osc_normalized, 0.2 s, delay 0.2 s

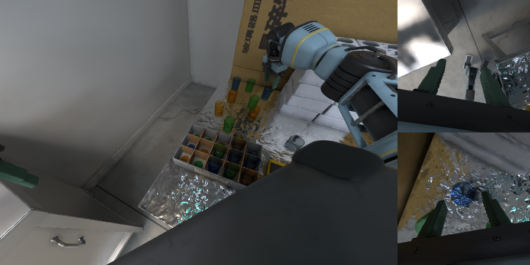R 597 -624 108, -4 -27 -96, -98 18 -1, 57. L 419 257 221, -1 1 -100, 2 -100 -1, 57. Base. Head -26 52. Camera 203 -33 478, 56 -27 -79, -43 -90 0

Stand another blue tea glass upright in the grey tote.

[0.000, 0.000, 0.000, 0.000, 0.000, 0.000, -0.04, 0.000, 0.000, 0.000, 0.000, 0.000, 0.000, -0.03, 0.000, 0.000, 0.000, 0.000, 0.000]
